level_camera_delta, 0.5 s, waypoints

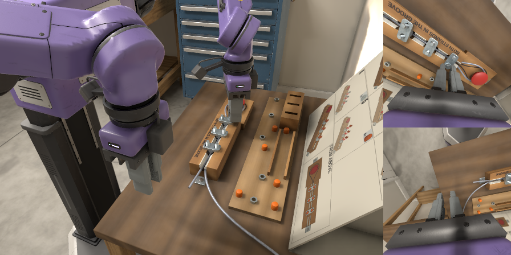R -85 329 307, 0 100 0, 43 0 90, 18. L 87 411 590, 0 100 0, -3 0 100, 12. Base. Camera 472, -3 60 80, 100 5 0

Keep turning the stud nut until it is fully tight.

R500500500 L494501490501643501488 B500500500
